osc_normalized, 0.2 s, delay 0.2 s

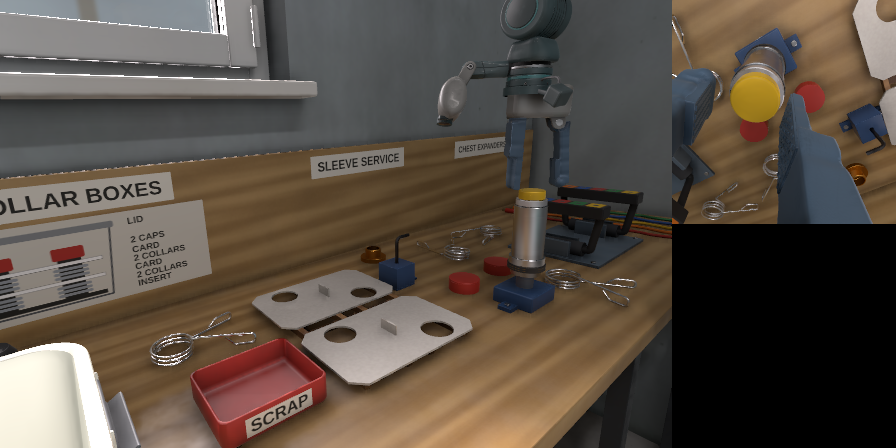R 473 -140 991, 2 2 -100, 90 44 3, 52. Camera 360 553 1099, 55 -80 -25, -83 -56 -4

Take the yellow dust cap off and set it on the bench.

[-0.011, -0.003, -0.010, 0.000, 0.000, 0.000, -0.15]
